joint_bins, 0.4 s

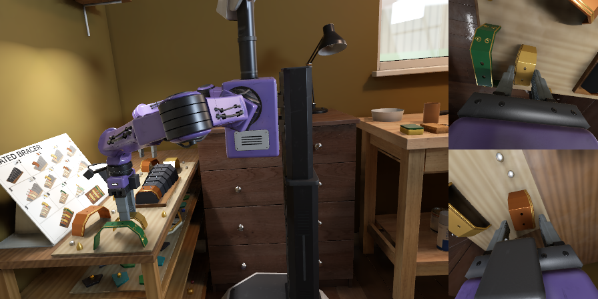R joints 95 46 74 74 -55 -94 -22, 597 -312 83, 0 0 -100, 97 -22 0, 64. L joints 121 78 46 122 62 90 19, 411 331 72, 0 0 -100, 7 -100 0, 38. Torso joints 688. Base. Camera -12 1118 444, 15 -96 -24, -99 -13 -8

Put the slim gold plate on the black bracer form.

128 128 128 128 128 128 128 174 128 128 128 128 128 128 128 97 128 128 128 128
